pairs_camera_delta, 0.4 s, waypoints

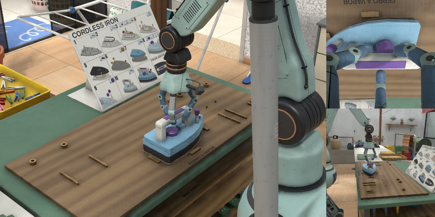R 38 19 1509, 0 86 50, -96 15 -24, 50, tips 0 -33 147, 28 16 147, -29 17 147. Base. Camera 912, 0 -86 -50

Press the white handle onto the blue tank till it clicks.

position x=+0 y=-9 z=-6 grip=+13 thumb thumb_x=+0 thumb_y=-6 thumb_z=+0 index index_x=+6 index_y=+4 index_z=+0 middle middle_x=-6 middle_y=+3 middle_z=+0
